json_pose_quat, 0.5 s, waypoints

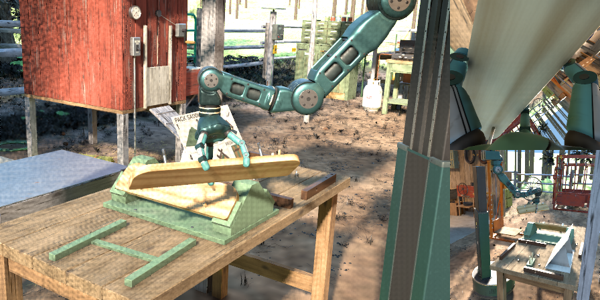R 533 41 256, -12 64 -76, -12 75 65, 132, tips 0 -97 145, 55 32 154, -53 31 153. Base. Camera 839 1329 641, -23 -94 -25, -97 23 4
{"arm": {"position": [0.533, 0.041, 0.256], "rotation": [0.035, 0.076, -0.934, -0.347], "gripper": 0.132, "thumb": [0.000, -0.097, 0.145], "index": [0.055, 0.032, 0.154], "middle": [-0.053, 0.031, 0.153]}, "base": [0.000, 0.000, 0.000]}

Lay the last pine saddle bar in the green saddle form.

{"arm": {"position": [0.536, 0.041, 0.256], "rotation": [0.036, 0.076, -0.935, -0.345], "gripper": 0.116, "thumb": [-0.002, -0.042, 0.156], "index": [0.044, 0.006, 0.153], "middle": [-0.024, -0.001, 0.146]}, "base": [0.000, 0.000, -0.037]}
